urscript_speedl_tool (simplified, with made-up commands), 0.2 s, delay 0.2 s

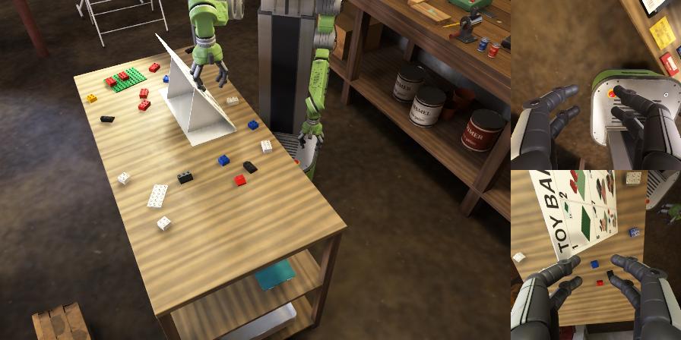R -166 791 1148, -1 100 0, 94 1 35, 44, tips 18 -30 147, 18 30 146, -18 30 147, -18 -30 147. L 248 1362 1440, 0 100 0, -97 0 26, 49, tips 18 33 146, 18 -33 146, -18 -33 146, -18 33 146. Base. Camera 1865, -1 73 68, 100 2 0

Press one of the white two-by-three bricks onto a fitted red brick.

right: speedl(in_tool([-0.098, 0.162, 0.211, 0.04, -0.01, 0.16]), a=5)
right: rq_move(166)
right: set_thumb([0.000, 0.000, 0.000])
right: set_index([0.000, 0.000, 0.000])
right: set_middle([0.000, 0.000, 0.000])
right: set_ring([0.000, 0.000, 0.000])
left: speedl(in_tool([0.000, 0.000, 0.000, 0.00, 0.00, 0.00]), a=5)
left: rq_move(154)
left: set_thumb([0.000, 0.000, 0.000])
left: set_index([0.000, 0.000, 0.000])
left: set_middle([0.000, 0.000, 0.000])
left: set_ring([0.000, 0.000, 0.000])
set_base([0.000, 0.000, 0.00])
